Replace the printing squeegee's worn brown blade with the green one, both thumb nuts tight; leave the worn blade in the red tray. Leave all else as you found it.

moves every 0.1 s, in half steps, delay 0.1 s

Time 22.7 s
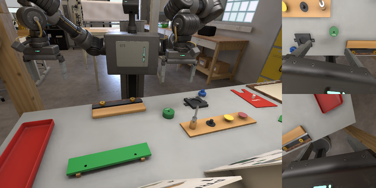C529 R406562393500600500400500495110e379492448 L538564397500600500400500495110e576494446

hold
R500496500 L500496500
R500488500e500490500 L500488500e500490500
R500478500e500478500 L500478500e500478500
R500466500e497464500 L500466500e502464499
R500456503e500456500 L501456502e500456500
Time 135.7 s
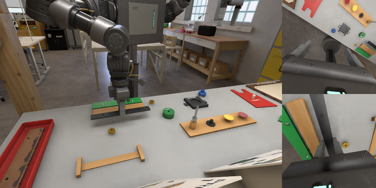C529 R480591379501600499529499404027e426496385 L601511445500600500418500443110e607441507

R479490582
R473498606
R467500623
R465500624e500504500
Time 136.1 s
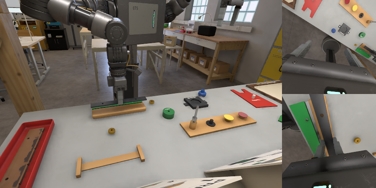C529 R476589396500600499529499404027e422494386 L601511445500600500418500443110e607441507

R469498601
R477498574
R486500542
R493502519
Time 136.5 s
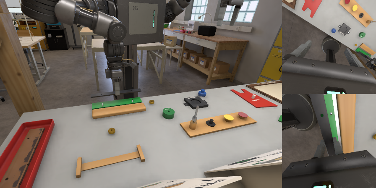C529 R470589415500600499529499404027e423495386 L601511446500600500418500443110e607441507

hold
hold
hold
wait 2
R502502496
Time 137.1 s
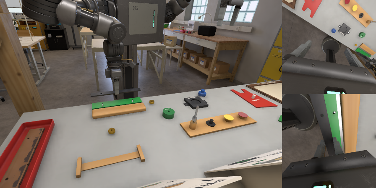C529 R470589416500600500529500404027e423496386 L601511445500600500418500443110e607441507

R503506492
R507518478500502500500
R509526468
R511530464
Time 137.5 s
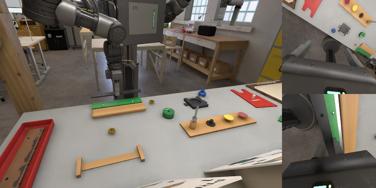C529 R470591414500600500529500404027e423497386 L601511445500600500418500443110e607441507

R510526470
R507516481
R503508492
R502508499
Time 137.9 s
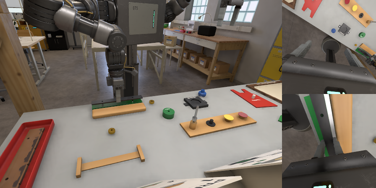C529 R472596408500600500529500404027e423500386 L601511445500600500418500443110e607441507

R500510500
R500508500
R500504500
hold
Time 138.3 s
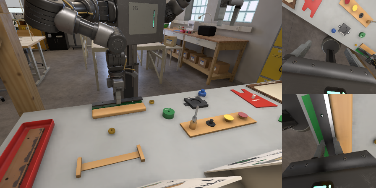C529 R472598408500600500528500404027e423501386 L601511445500600500418500443110e607441507

hold
hold
R500500503
hold
R500502503
